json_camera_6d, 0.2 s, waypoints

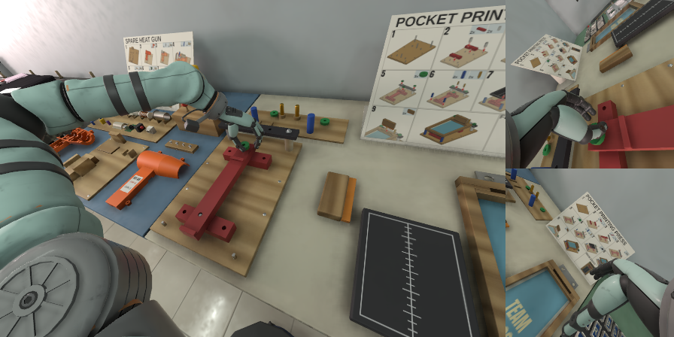R 481 -2 130, 16 67 72, 26 -73 63, 81, tips 13 -10 103, 18 89 104, 3 90 105. L -14 -63 512, 16 68 72, -98 17 6, 22, tips 25 -27 103, 20 -62 105, 5 -62 105. Base. Head 36 35. Camera 1252, -16 -67 -72
{"right": {"position": [0.481, -0.002, 0.130], "rotation": [-0.953, -0.090, 0.291, 0.260, -0.735, 0.626], "gripper": 0.081, "thumb": [0.013, -0.010, 0.103], "index": [0.018, 0.089, 0.104], "middle": [0.003, 0.090, 0.105]}, "left": {"position": [-0.014, -0.063, 0.512], "rotation": [0.085, 0.713, -0.696, -0.983, 0.172, 0.056], "gripper": 0.022, "thumb": [0.025, -0.027, 0.103], "index": [0.020, -0.062, 0.105], "middle": [0.005, -0.062, 0.105]}, "base": [0.000, 0.000, 0.000], "head": [0.632, 0.604]}

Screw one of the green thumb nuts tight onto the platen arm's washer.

{"right": {"position": [0.480, -0.003, 0.131], "rotation": [-0.952, -0.088, 0.292, 0.260, -0.735, 0.627], "gripper": 0.081, "thumb": [0.013, -0.010, 0.103], "index": [0.018, 0.089, 0.104], "middle": [0.003, 0.090, 0.105]}, "left": {"position": [-0.021, -0.065, 0.517], "rotation": [0.238, 0.679, -0.695, -0.959, 0.278, -0.056], "gripper": 0.038, "thumb": [0.010, -0.011, 0.105], "index": [0.020, -0.062, 0.105], "middle": [0.005, -0.062, 0.105]}, "base": [0.000, 0.000, 0.000], "head": [0.632, 0.604]}
